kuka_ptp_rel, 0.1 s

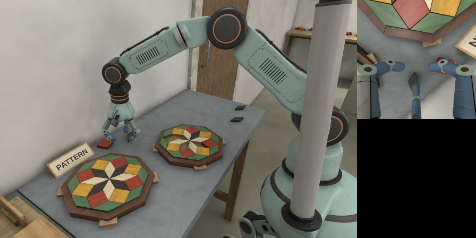R joints -37 38 74 -8 60 25, 468 352 50, 2 -1 -100, 96 27 1, 53, tips 0 -34 135, 29 17 135, -30 17 136. Torso joints 216. Base. Camera -164 699 525, 62 -61 -49, -69 -72 3

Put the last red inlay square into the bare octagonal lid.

PTP_REL {A1 -0.03, A2 3.97, A3 -6.76, A4 0.35, A5 2.65, A6 3.36}
GRIP(52.8)
